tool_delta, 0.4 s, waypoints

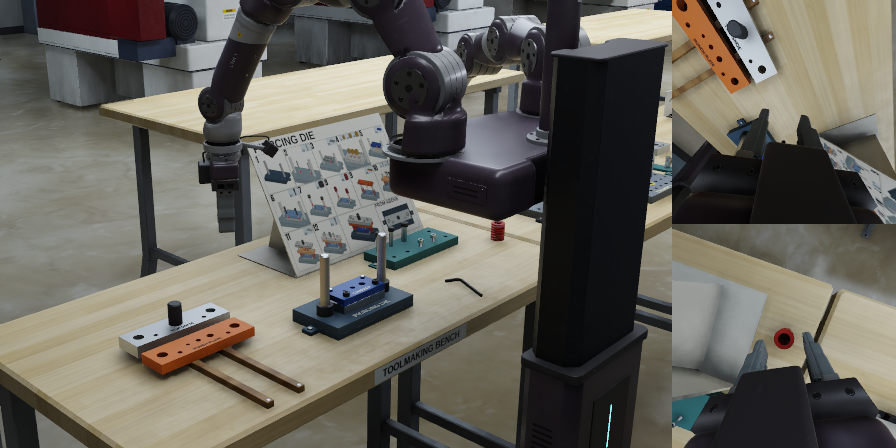R 163 668 2189, -37 92 9, 25 0 97, 52. L -206 550 1593, -1 100 0, -16 -1 99, 42. Base. Camera 736, 0 33 94, 100 0 0

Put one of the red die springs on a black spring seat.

R496498526 L500500500500500500500 B500500500
